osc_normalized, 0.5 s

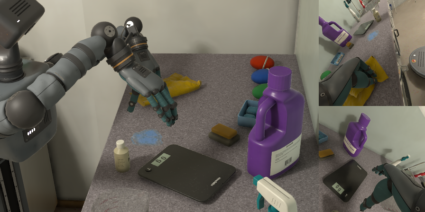R 462 27 214, 0 0 -100, 100 0 0, 96, tips 15 -12 123, 21 106 124, 4 106 125, -13 107 122, -28 104 102. L 211 441 17, 0 0 -100, -74 67 0, 0, tips 15 -39 126, 22 -53 126, 4 -50 126, -13 -47 121, -28 -53 109. Camera 994 -954 879, -40 77 -50, 90 44 -5

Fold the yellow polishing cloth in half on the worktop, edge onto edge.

[0.000, 0.000, 0.000, 0.000, 0.000, 0.000, -1.00, 0.000, 0.000, 0.000, 0.000, 0.000, 0.000, 0.000, 0.000, 0.000, 0.000, 0.000, 0.000, 0.000, 0.000, 0.000, -0.004, -0.002, 0.065, -0.026, -0.019, 0.014, 1.00, 0.012, -0.090, -0.033, -0.009, 0.036, -0.013, 0.004, 0.014, -0.010, 0.000, 0.000, 0.000, -0.001, 0.017, 0.000]
